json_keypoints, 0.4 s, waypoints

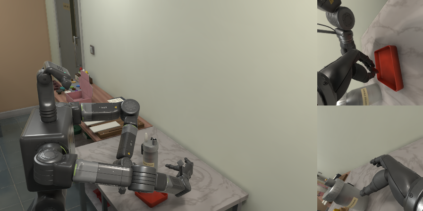R 566 105 143, -31 93 -18, 95 31 0, 96, tips 15 -10 123, 21 102 125, 4 104 126, -12 104 122, -28 103 103. L 423 43 75, 27 59 -76, -91 41 0, 10, tips 15 -31 124, 24 -57 126, 6 -56 125, -10 -43 56, -22 -42 51. Base. Camera 203 -1186 1021, 18 90 -39, 98 -19 2
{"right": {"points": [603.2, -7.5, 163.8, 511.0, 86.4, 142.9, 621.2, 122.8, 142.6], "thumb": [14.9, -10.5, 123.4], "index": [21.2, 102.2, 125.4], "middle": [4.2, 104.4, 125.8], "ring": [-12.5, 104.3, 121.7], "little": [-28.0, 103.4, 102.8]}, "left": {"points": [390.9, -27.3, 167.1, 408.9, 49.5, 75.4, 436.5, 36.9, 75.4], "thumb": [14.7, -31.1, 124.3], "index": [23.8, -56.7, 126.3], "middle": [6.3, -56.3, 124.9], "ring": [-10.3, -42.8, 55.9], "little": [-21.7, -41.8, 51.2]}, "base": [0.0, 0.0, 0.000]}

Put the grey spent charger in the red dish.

{"right": {"points": [603.0, -6.8, 164.0, 510.8, 87.1, 143.0, 620.9, 123.6, 142.7], "thumb": [15.1, -11.3, 123.6], "index": [21.1, 105.1, 124.6], "middle": [4.3, 105.1, 125.8], "ring": [-12.4, 104.8, 121.7], "little": [-28.0, 102.7, 103.5]}, "left": {"points": [385.5, -30.7, 142.8, 407.7, 43.3, 50.4, 426.0, 35.1, 50.4], "thumb": [16.7, -39.0, 122.3], "index": [22.4, -49.2, 123.4], "middle": [6.1, -52.8, 123.4], "ring": [-10.3, -42.8, 56.9], "little": [-21.3, -41.7, 51.3]}}
